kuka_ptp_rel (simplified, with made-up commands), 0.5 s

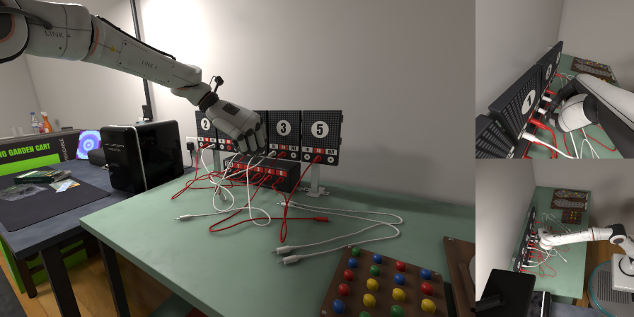R joints -11 32 72 -68 79 101, 807 -29 913, 42 1 -91, 0 -100 0, 0, tips 31 57 175, 30 77 176, 9 62 104, -14 58 93, -30 56 83. Torso joints 328. Base. Camera 224 -402 1097, 77 58 -28, 59 -81 -6

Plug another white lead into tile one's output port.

PTP_REL {A1 -0.01, A2 -0.04, A3 0.05, A4 -0.01, A5 0.00, A6 0.02}
SET_thumb({thumb_x -10.9, thumb_y 6.0, thumb_z 0.8})
SET_index({index_x 0.2, index_y -0.5, index_z 0.9})
